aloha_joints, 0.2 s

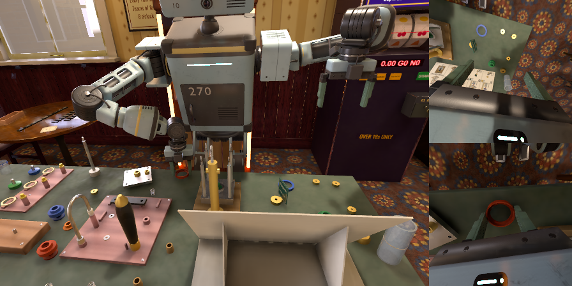R joints 98 31 -122 131 -125 70 -80, 264 -126 781, 0 0 -100, -17 99 0, 58. L joints 7 100 32 121 108 -100 37, 348 419 1113, 0 0 -100, 0 100 0, 110. Torso joints 455. Base. Camera 1042 137 1346, -87 -13 -47, -12 99 -5
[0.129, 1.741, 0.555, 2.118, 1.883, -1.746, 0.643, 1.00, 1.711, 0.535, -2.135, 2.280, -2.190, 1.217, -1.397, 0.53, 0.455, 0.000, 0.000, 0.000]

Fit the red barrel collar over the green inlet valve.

[0.135, 1.740, 0.558, 2.117, 1.886, -1.751, 0.643, 1.00, 1.794, 0.528, -2.088, 2.332, -2.087, 1.249, -1.380, 0.44, 0.453, 0.000, 0.000, 0.000]
